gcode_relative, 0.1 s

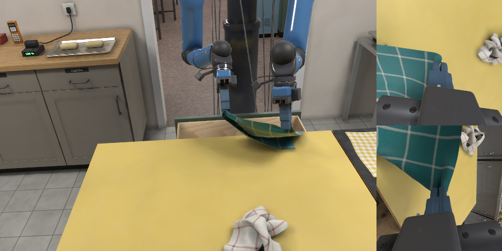R 466 -128 954, 75 0 -66, 66 0 75, 2. L 601 49 954, 41 2 -91, 79 -51 34, 1. Base. Camera 1492 -210 1547, -84 -4 -54, -1 100 -7

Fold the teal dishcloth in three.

T1 G91 G1 X10.3 Y2.6 Z14.9 A0.0 B-0.5 C0.0 S2.4
T2 G91 G1 X1.5 Y8.6 Z15.9 A-1.7 B-2.7 C2.0 S1.9
